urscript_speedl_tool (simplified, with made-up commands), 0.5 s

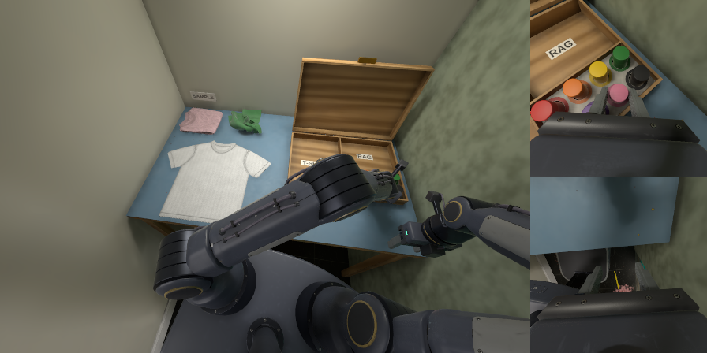R 398 584 141, 0 100 0, 99 0 -14, 60. L 441 652 368, 52 76 39, 60 0 -80, 38. Base. Head 17 57. Camera 706, 0 84 54, 100 0 0

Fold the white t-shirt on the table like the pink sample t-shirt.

right: speedl(in_tool([0.000, 0.000, 0.000, 0.00, 0.00, 0.00]), a=5)
right: rq_move(116)
left: speedl(in_tool([0.022, -0.007, -0.091, 0.00, -0.02, 0.00]), a=5)
left: rq_move(160)
set_base([0.000, 0.000, 0.000])
set_head([0.00, 0.00])
